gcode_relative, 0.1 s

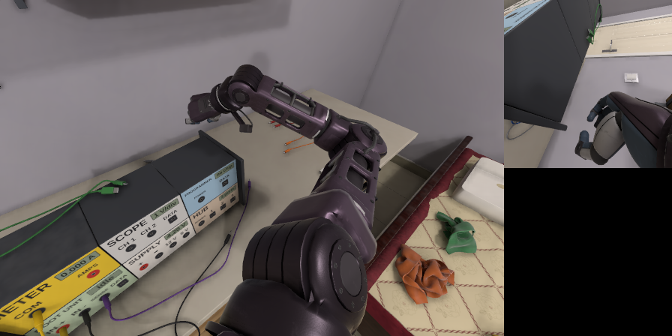R 415 -473 1061, 45 -54 -71, 77 64 0, 9, tips 15 24 91, 15 55 92, 5 36 62, -8 34 55, -18 33 50. Base. Head -65 44. Camera 83 -81 1368, 30 -64 -70, -91 -42 0

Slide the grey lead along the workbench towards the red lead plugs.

G91 G1 X0.7 Y1.0 Z0.1 A0.0 B0.0 C0.0 S8.9
M100 (base) -5.1 -9.5 0.4
